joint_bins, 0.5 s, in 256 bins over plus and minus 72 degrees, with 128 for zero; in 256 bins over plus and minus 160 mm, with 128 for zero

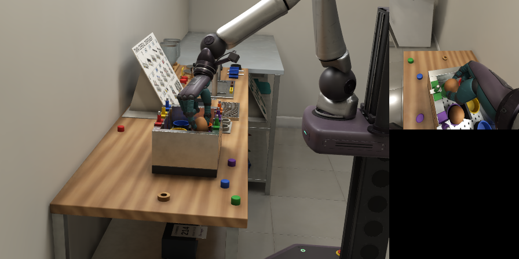R joints -36 24 -21 103 61 44 -68, 479 268 143, -20 17 -97, 64 77 0, 21, tips 15 22 124, 15 70 125, 6 45 65, -10 42 57, -22 41 52. Torso joints 583. Base. Camera 375 1628 593, 8 -94 -33, -99 -10 3

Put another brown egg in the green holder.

129 131 129 128 131 127 125 14 128 128 128 128 128 128 128 128 128 128 128 128 128 128 128 128 128 128 128
